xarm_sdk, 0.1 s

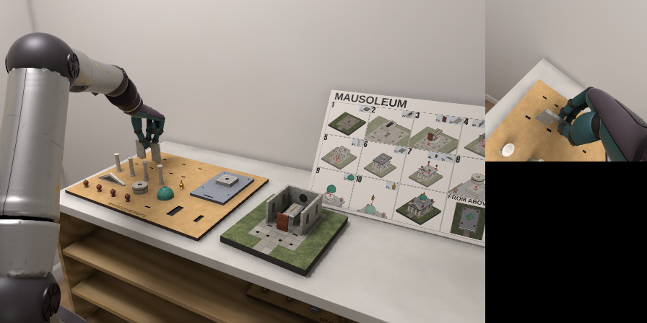R 650 312 90, 1 0 -100, 100 -1 1, 1, tips 15 38 124, 25 53 125, 5 54 125, -10 40 58, -21 40 52. Base. Camera -121 -458 486, 79 46 -40, 50 -86 0
arm.set_servo_cartesian([650.2, 311.9, 90.1, 179.7, 0.1, 89.7])
arm.set_gripper_position(7)
arm.move_thumb(15.2, 37.8, 123.9)
arm.move_index(24.5, 53.4, 125.5)
arm.move_middle(5.4, 53.9, 124.8)
arm.move_ring(-9.6, 40.5, 57.7)
arm.move_little(-21.1, 39.6, 52.4)
base.move(0.0, 0.0, 0.0)

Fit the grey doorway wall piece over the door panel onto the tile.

arm.set_servo_cartesian([648.8, 243.7, 95.1, 179.6, 0.1, 89.5])
arm.set_gripper_position(0)
arm.move_thumb(17.3, 53.9, 117.6)
arm.move_index(21.9, 43.8, 121.7)
arm.move_middle(5.2, 46.1, 120.9)
arm.move_ring(-10.5, 41.5, 56.7)
arm.move_little(-21.1, 40.6, 51.4)
base.move(0.0, 0.1, 0.0)
